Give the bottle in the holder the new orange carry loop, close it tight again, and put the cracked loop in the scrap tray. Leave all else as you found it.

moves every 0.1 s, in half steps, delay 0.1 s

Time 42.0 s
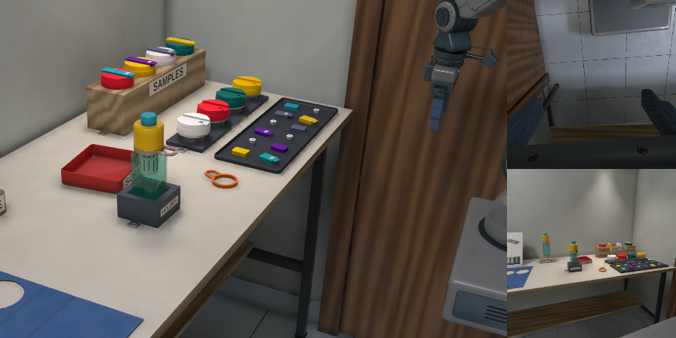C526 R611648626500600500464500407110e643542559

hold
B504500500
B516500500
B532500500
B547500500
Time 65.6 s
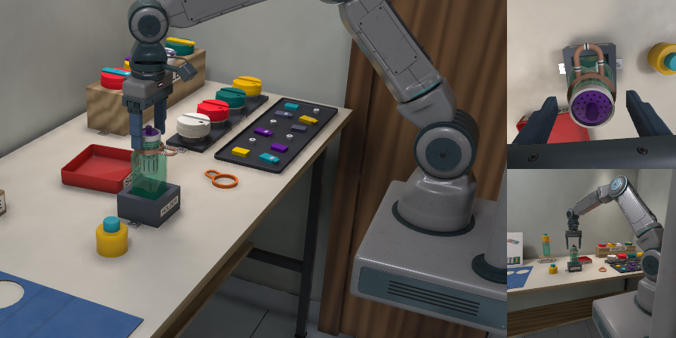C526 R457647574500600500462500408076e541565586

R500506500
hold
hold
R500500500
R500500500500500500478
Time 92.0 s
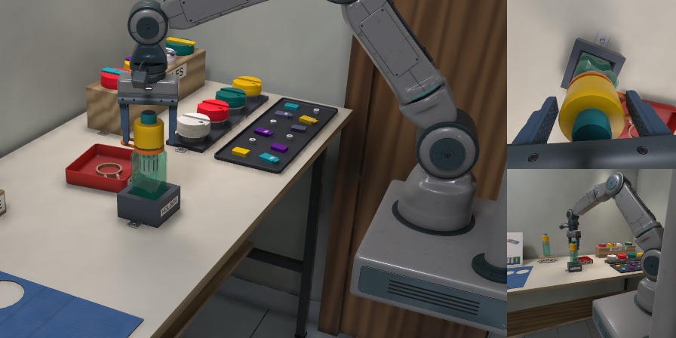C526 R457646574500600500401500486076e541563581

R500498500501380502500
R500500500501378502500e498510532
R500500500500378500500
R500500500500380500500
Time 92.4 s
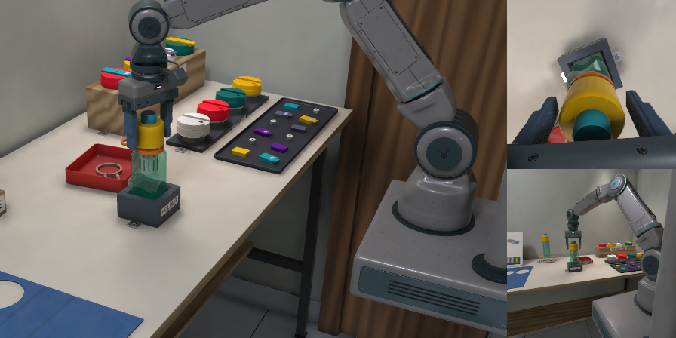C526 R457646573500600500444500417076e541565586

R500498500498380501500
R502498499498380501500
R501500502500378500500
R498500501501378502500e494516534
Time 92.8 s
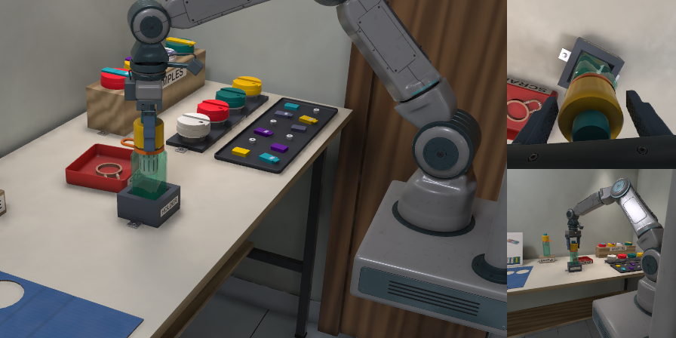C526 R457646573500600500513500401076e540567592

R500500500501380502500
R500500500498380501500
R499500498498380501500
R500498500498378501500
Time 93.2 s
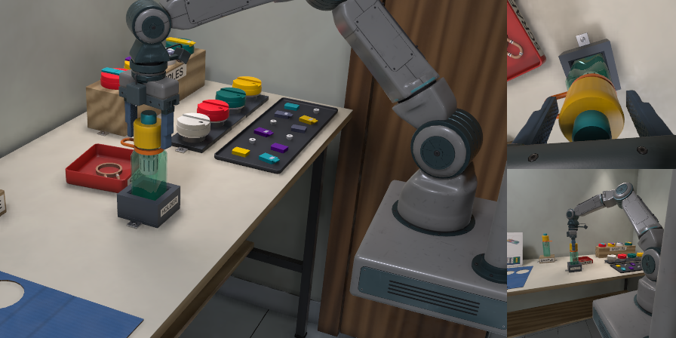C526 R457646574500600500588500452076e539570598

R501500502501380502500e491524533
R500500500501380502500
R499500498500380500500
R500498500498378501500
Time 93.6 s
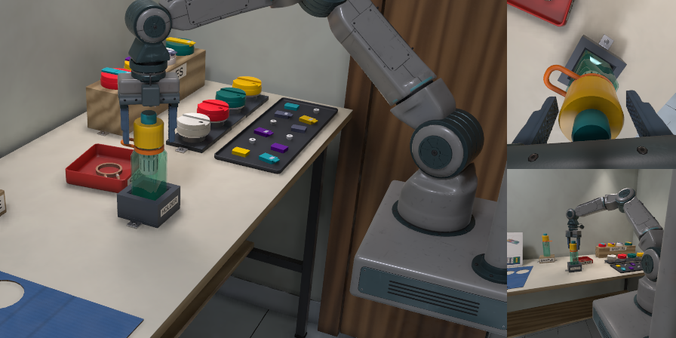C526 R457646574500600500595500532076e538575605

R500500500498378501500
R501500502499380503500e492528530
R500498500501380502500
R500500500501388502500
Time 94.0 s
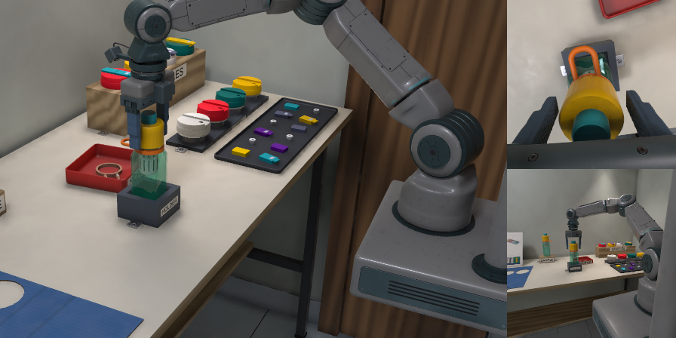C526 R457646573500600500539500592076e536580610

R499500498500402500500
R500500500500430500500
R500500500500464500500
hold
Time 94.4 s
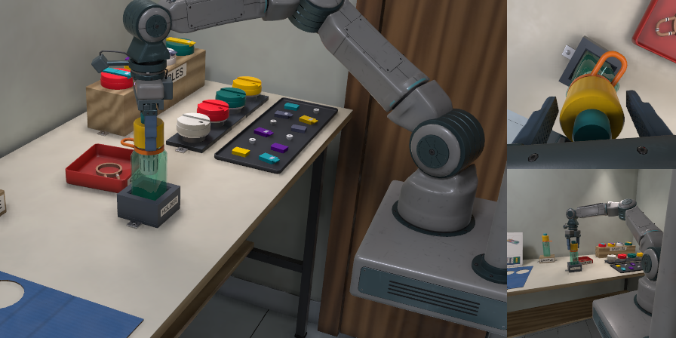C526 R457646573500600500474500597076e534584613

hold
hold
R501500502500500500460
R501500502500500500460
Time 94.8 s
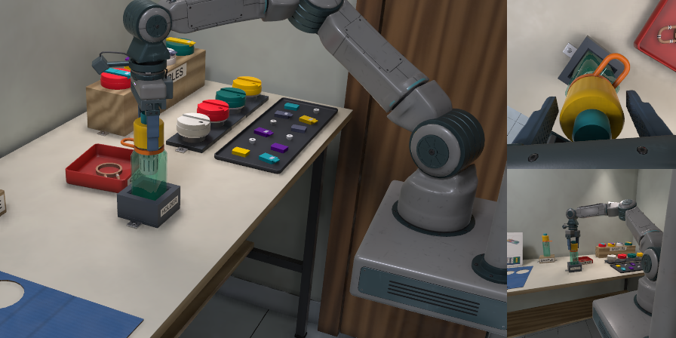C526 R457646573500600500469500595076e534584613

R500500500500500500460
R500500500500502500490
R500500500500506500490
R500500500500528500490e500498500
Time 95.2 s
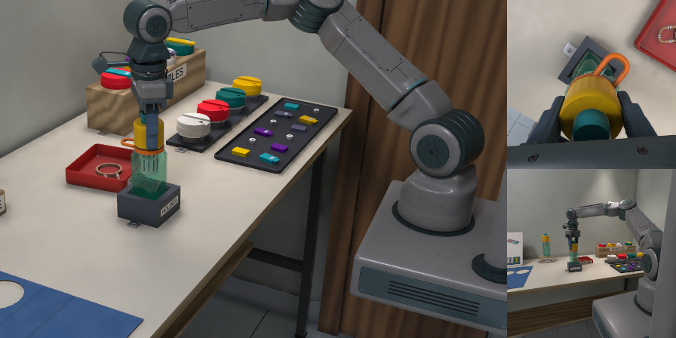C526 R457646574500600500469500595056e534584613

R499500498500554500500
R499500498500586500500
R501500497500608500500
R501500497499618498500e510474478
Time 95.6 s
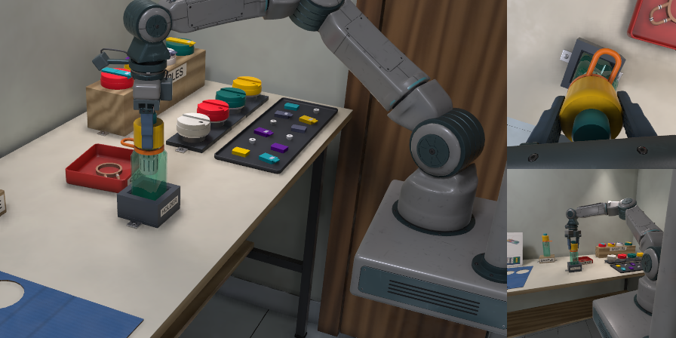C526 R457646574500600500503500600056e535582612

R501500497499620498500
R501500497499620498500
R501500497499620498500
R501502497499620498500e505480474
